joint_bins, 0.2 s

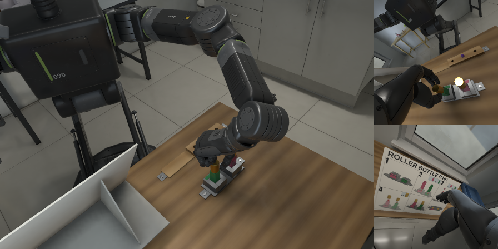R joints 123 44 -77 120 -98 98 -105, 453 -138 283, 0 0 -100, 100 0 0, 96, tips 15 -12 123, 21 106 124, 4 106 125, -13 107 122, -28 104 102. L joints 111 33 -117 49 140 -104 -128, 551 290 98, 0 0 -100, 78 63 0, 23, tips 14 -28 124, 23 -66 126, 6 -66 125, -10 -43 56, -22 -41 51. Torso joints 172. Base. Camera 944 115 641, -70 20 -69, 35 93 -9

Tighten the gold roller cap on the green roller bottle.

128 128 128 128 128 128 128 255 128 128 128 128 128 128 128 128 128 128 128 128 128 128 128 133 154 134 159 134 170 193 72 129 128 128 128 128 128 128 128 128 128 128 130 128 129 130 128 128 128 128
